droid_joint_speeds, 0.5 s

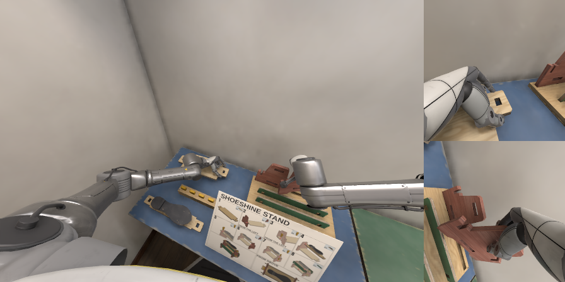R joints 67 65 -103 133 18 -90 76, 541 -308 257, 6 -59 -80, 98 18 -7, 9, tips 16 35 135, 25 60 136, 6 61 135, -11 60 132. L joints 34 35 -67 83 47 -16 57, 625 48 53, -15 -65 -75, -97 22 0, 37, tips 12 -12 134, 16 -82 135, 7 -49 68, -11 -47 60. Torso joints 923. Base. Camera 137 15 804, 69 14 -71, 20 -98 0

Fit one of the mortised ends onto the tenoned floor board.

[0.06, -0.46, -0.04, 0.03, -0.04, -0.16, 0.01, 1.00, 0.000, -0.002, 0.002, 0.000, 0.000, 0.000, 0.000, 0.000, 0.000, 0.000, -0.001, -0.002, 0.09, 0.05, -0.10, -0.04, 0.19, 0.11, -0.06, 0.79, -0.002, 0.003, 0.002, 0.000, 0.000, 0.000, 0.000, 0.000, 0.000, 0.000, 0.000, 0.000, 0.001, 0.000, 0.000, 0.000]
